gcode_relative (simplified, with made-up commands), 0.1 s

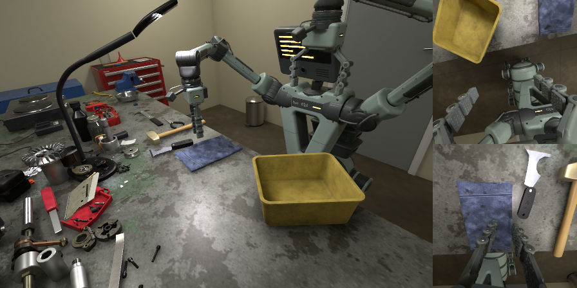R 577 -137 975, 0 0 -100, -26 -97 0, 32. L 372 169 1128, 1 -2 -100, 2 -100 2, 116. Camera 928 491 1316, -49 -72 -49, -80 60 -8

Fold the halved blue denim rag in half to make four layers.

T1 G91 G1 X7.3 Y4.1 Z2.6 A0.0 B0.0 C-6.4 S25.8
T2 G91 G1 X9.3 Y-15.2 Z-11.9 A-3.7 B-0.8 C2.3 S76.0
